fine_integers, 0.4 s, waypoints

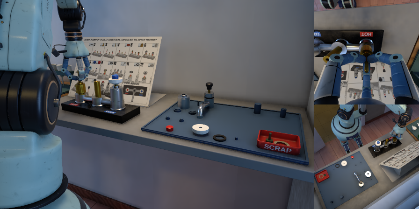R 361 282 116, 0 0 -100, 52 86 0, 6, tips 0 -11 132, 10 5 132, -9 5 132. Base. Camera -257 -404 308, 83 46 -32, 48 -88 -2
36085,28186,11595,-8421,-30242,-14,578,0,-1114,13187,959,498,13181,-935,525,13195,0,0,0

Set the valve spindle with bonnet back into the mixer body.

36085,28174,10933,-8423,-30253,-32,0,0,-1116,13284,867,489,13179,-830,521,13179,-7,2,0
